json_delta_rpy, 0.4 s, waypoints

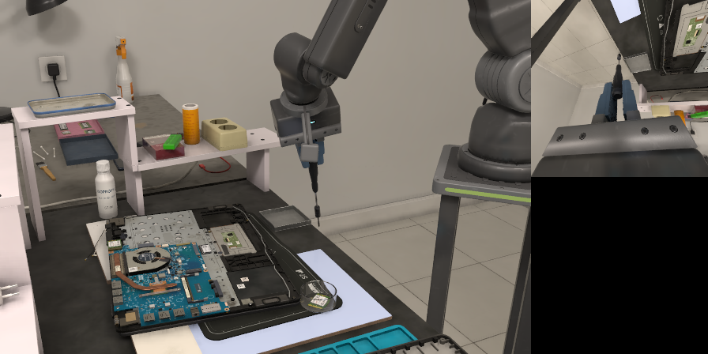R 290 67 178, 1 -42 -91, 86 47 -20, 13. Camera 42 901 477, 34 -87 -36, -93 -36 0

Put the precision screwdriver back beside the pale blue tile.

{"arm": {"position": {"x": 1.4, "y": -0.4, "z": -6.7}, "rotation": {"roll": -0.1, "pitch": -0.1, "yaw": -0.1}, "grip": 0.07}}
